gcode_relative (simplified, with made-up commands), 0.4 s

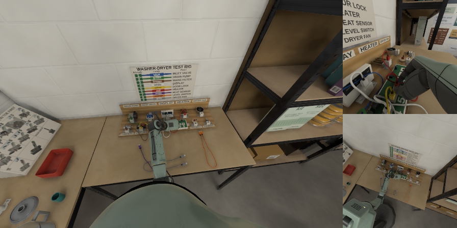R 687 -209 876, 52 -15 -84, -17 -98 7, 1, tips 19 43 148, 21 72 150, 8 54 75, -14 52 67. Base. Head -17 46. Camera 108 -24 1627, 67 -20 -72, -29 -96 0

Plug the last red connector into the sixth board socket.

G91 G1 X0.3 Y0.0 Z-5.7 A0.0 B0.0 C0.0 S0.0
M100 (thumb) 1.0 0.5 -0.1
M100 (index) 0.2 0.7 0.0
M100 (middle) 0.1 -0.2 2.9
M100 (ring) 0.0 -1.4 3.0
